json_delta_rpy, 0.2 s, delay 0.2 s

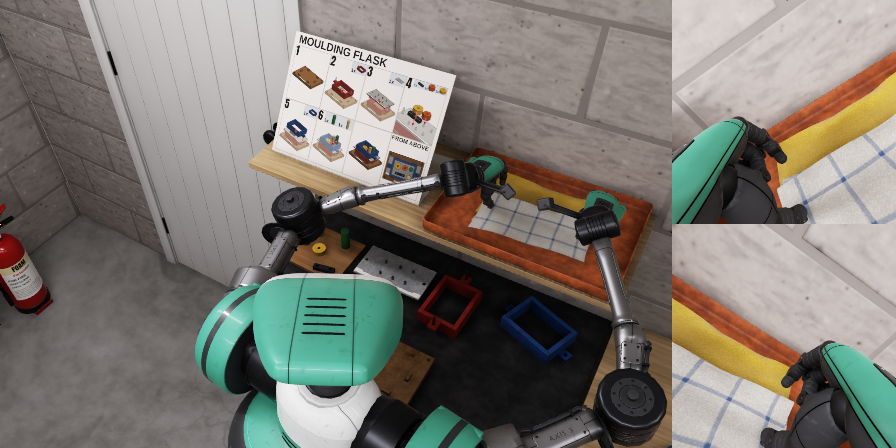R 690 -154 1208, 32 16 -93, 94 11 34, 30, tips 15 16 124, 15 79 125, 6 44 73, -10 41 63, -22 40 56. L 664 44 1209, 35 -9 -93, -94 -10 -34, 31, tips 15 -15 124, 15 -79 125, 7 -44 71, -10 -40 62, -21 -40 57. Base. Camera -370 -382 2186, 53 47 -70, 63 -78 -4

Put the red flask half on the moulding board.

{"right": {"position": {"x": -16.7, "y": -2.1, "z": 25.8}, "grip": 0.33, "ring": {"ring_x": 0.1, "ring_y": -1.1, "ring_z": 0.4}}, "left": {"position": {"x": -14.2, "y": -1.3, "z": 22.9}, "grip": 0.34}}
